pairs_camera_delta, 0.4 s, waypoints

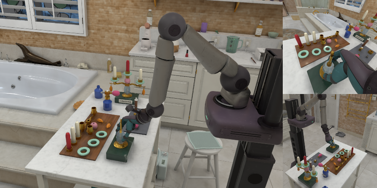R -94 198 1163, -44 88 18, -44 -38 81, 41, tips 16 18 125, 24 74 126, 6 74 125, -10 43 56, -22 41 51. Base. Camera 1602, 4 -90 -44

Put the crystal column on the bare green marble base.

position x=+15 y=-32 z=-4 rotation rx=+1.4 ry=-1.2 rz=+0.1 grip=+21 thumb thumb_x=+0 thumb_y=-9 thumb_z=+0 index index_x=+0 index_y=+11 index_z=-1 middle middle_x=+0 middle_y=+11 middle_z=+0 ring ring_x=+0 ring_y=-2 ring_z=+4 little little_x=+0 little_y=-1 little_z=+4
